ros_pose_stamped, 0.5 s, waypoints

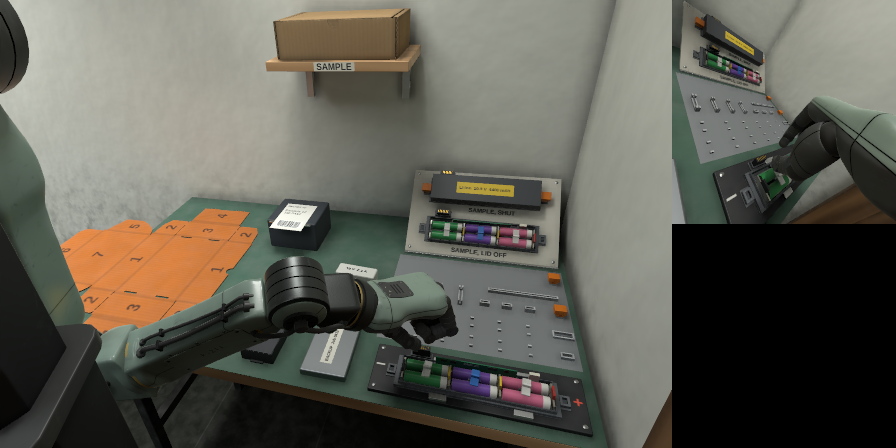R 132 -464 78, 11 -33 -94, 27 -90 35, 8, tips 20 37 148, 21 76 150, 8 52 90, -13 48 79. Base. Camera -344 -315 578, 86 -4 -51, -9 -99 -6
pose: {position: {x: 0.1315, y: -0.4643, z: 0.0778}, orientation: {x: 0.973, y: 0.145, z: 0.032, w: 0.174}}
gripper: {position: 0.0079}
thumb: {thumb_x: 0.0201, thumb_y: 0.0371, thumb_z: 0.1483}
index: {index_x: 0.0206, index_y: 0.0760, index_z: 0.1504}
middle: {middle_x: 0.0076, middle_y: 0.0522, middle_z: 0.0897}
ring: {ring_x: -0.0133, ring_y: 0.0482, ring_z: 0.0792}
base: {forward: 0.0000, left: 0.0000, turn_left: 0.000}

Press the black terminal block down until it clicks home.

pose: {position: {x: 0.1446, y: -0.4659, z: 0.0754}, orientation: {x: 0.915, y: 0.324, z: 0.027, w: 0.239}}
thumb: {thumb_x: 0.0200, thumb_y: 0.0373, thumb_z: 0.1483}
index: {index_x: 0.0204, index_y: 0.0758, index_z: 0.1504}
middle: {middle_x: 0.0074, middle_y: 0.0523, middle_z: 0.0899}
